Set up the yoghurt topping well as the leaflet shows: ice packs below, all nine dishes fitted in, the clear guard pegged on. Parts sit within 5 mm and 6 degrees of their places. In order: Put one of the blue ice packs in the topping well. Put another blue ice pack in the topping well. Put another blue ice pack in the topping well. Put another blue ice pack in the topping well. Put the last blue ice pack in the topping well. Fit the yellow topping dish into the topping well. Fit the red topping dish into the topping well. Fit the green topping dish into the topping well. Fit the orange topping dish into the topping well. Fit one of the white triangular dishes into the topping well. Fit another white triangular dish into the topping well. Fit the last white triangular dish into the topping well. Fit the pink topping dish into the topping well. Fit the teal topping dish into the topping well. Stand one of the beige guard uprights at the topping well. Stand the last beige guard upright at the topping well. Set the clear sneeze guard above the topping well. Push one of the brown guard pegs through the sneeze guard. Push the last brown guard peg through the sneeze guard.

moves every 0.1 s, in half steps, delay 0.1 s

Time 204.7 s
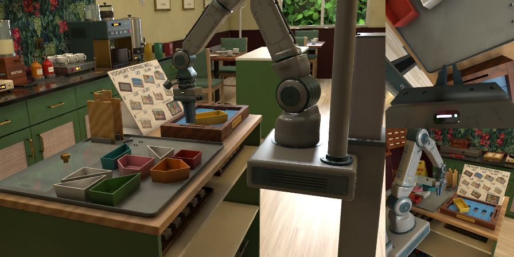C516 R493596608506600495425508565013e548476590

R474510394497478499500
R474510394498476501500
R474508394498476501500
R474510399499478498503
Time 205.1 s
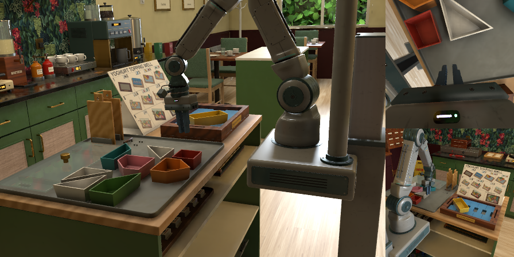C516 R487598585508600496414509551013e543477584

R476510407499480498500
R483514430498484501500
R490520460498490501500
R496518484
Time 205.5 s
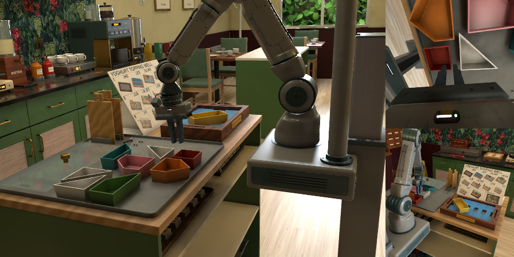C516 R483601567509600497408509539016e536480580

R498510496
hold
hold
hold
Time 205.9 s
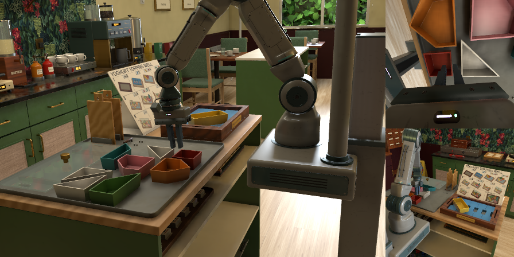C516 R482603566509600496408510538016e535481580

R500512500
R501524502
R501532502
R502532499
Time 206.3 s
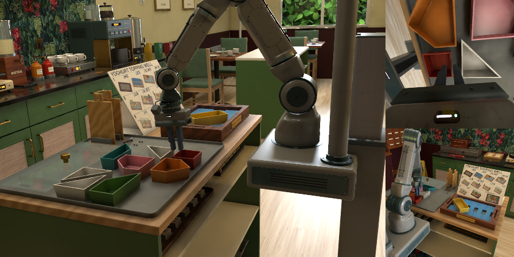C516 R482606566509600496408510538016e532482581

R502526499502498499500
R500518500
R498510501500500500500
R500504500
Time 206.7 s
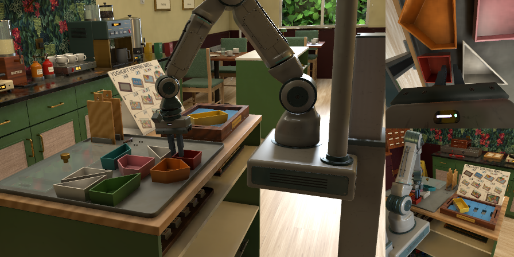C516 R482611566510599497408510537016e529485581

hold
hold
R500500500500500500484
hold
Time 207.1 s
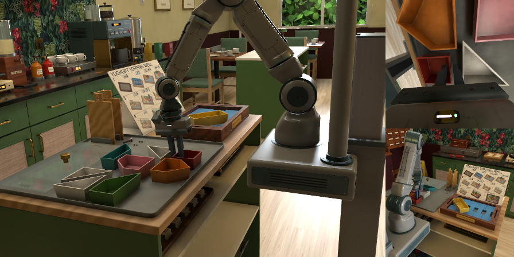C516 R482612566509600497408510538003e529485581

hold
hold
R500496500
R500478500
R499456503
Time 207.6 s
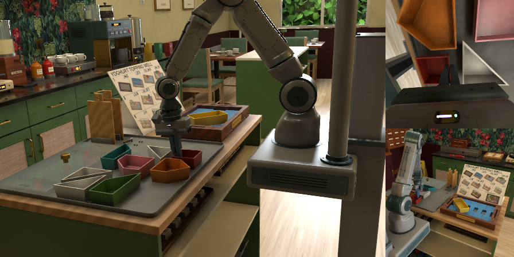C516 R482610566509600497408510538003e530484581

R501432511500502500500
R506420524500504500500
R513438554500510500500
R519468585500516500500
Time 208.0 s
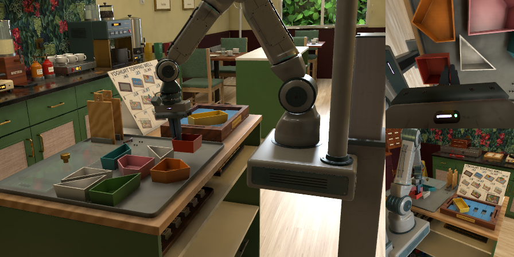C516 R484595572508600497409509541003e542477581

R521488600499518498500
R522492602500518500500
R522494602500520500500
R523494603500520500500
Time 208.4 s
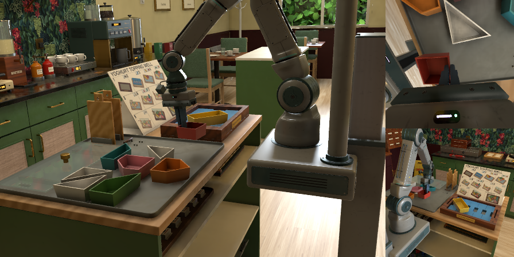C516 R488593594508600495416510553003e547476587

R521494604500518500500
R522494602502518499500
R523494601502518499500
R522494602500518500500
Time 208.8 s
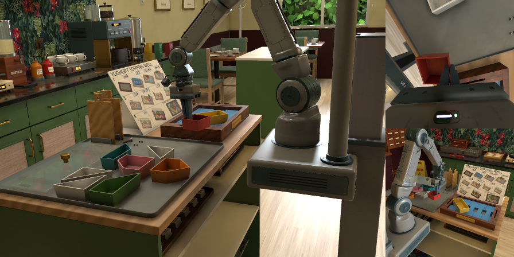C516 R493592616507600494424509565003e550477593

R523492603500520500500
R523492603500520500500
R522494602500518500500
R522494602502518499500e494516535
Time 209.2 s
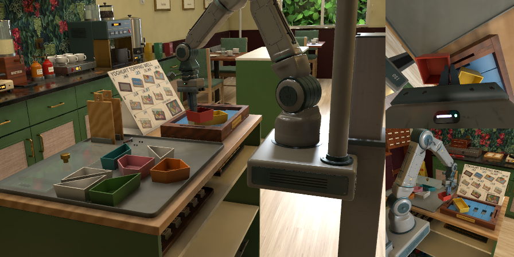C516 R498590638506600492434510575003e551479602

R522494602502518499500
R522494602500518500500
R523494603500520500500
R523494603500520500500
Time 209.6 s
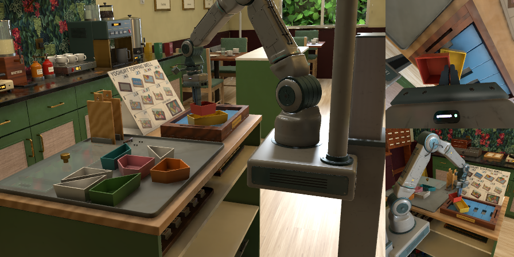C516 R503589661506599491446510583003e550484611

R522494602500518500500
R521494600501518502500
R519496592503516501500
R518500577502514499500
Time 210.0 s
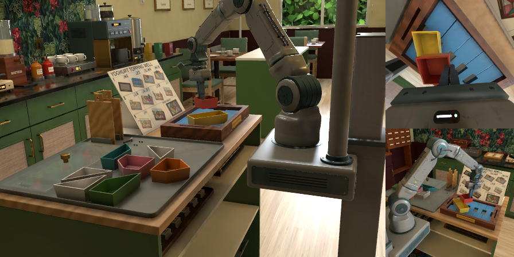C516 R508588682504600491457510590003e549491622

R511510551500510500500
R506516524
R502512508
hold
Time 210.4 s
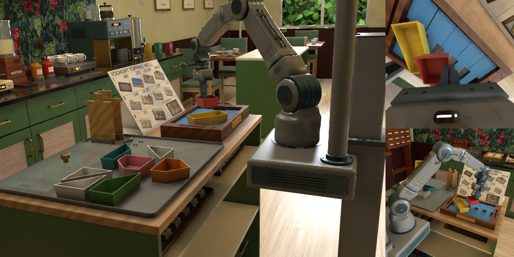C516 R510590689503600491461510592003e549495627

hold
hold
R501510497503500501500
R501524497
R502534499503500501500
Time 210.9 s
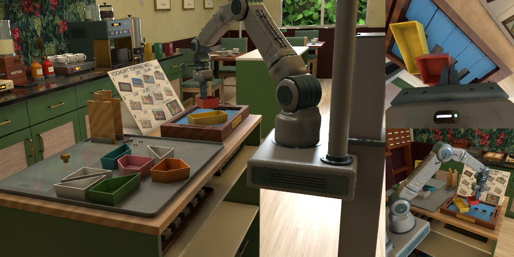C516 R510592689503600492461508592003e548495627

R502540499
R500536500
R500528500
R500524500
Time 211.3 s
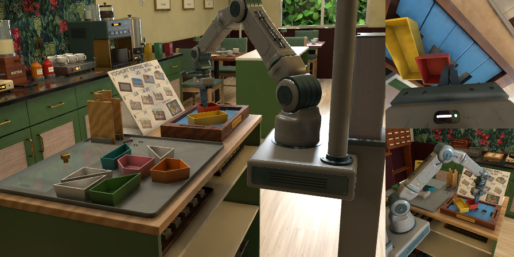C516 R510600689503600493461507592003e547498629

R502520499
hold
R500502500
hold
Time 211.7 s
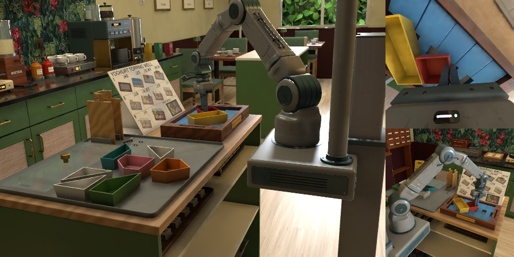C516 R510603689503600493461508592003e547499630

hold
R500500500500500500510
hold
hold
